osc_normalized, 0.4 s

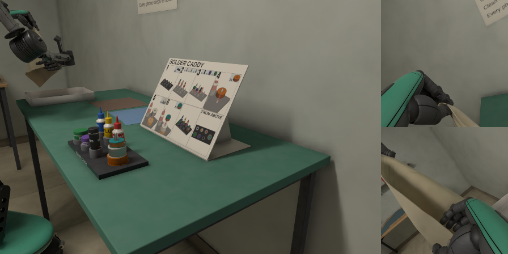R 455 -60 216, -24 94 -24, 97 25 1, 36, tips 15 22 124, 21 72 125, 4 72 125, -13 73 122, -28 75 109. L 506 -13 386, 50 -33 -80, -80 17 -57, 0, tips 15 -42 125, 22 -52 126, 4 -45 124, -12 -47 122, -27 -49 110. Base. Camera -794 -1180 334, 93 22 -30, 24 -97 0

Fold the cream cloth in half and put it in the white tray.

[-0.002, 0.030, -0.012, 0.000, 0.000, 0.000, 0.25, 0.000, 0.000, 0.000, 0.000, 0.000, 0.000, 0.000, 0.000, 0.000, 0.000, 0.000, 0.000, 0.000, 0.000, 0.000, 0.000, 0.000, 0.000, 0.000, 0.000, 0.000, 1.00, 0.000, 0.000, 0.000, 0.000, 0.000, 0.000, 0.000, 0.000, 0.000, 0.000, 0.000, 0.000, 0.000, 0.000, 0.000, 0.000, 0.000, 0.000]
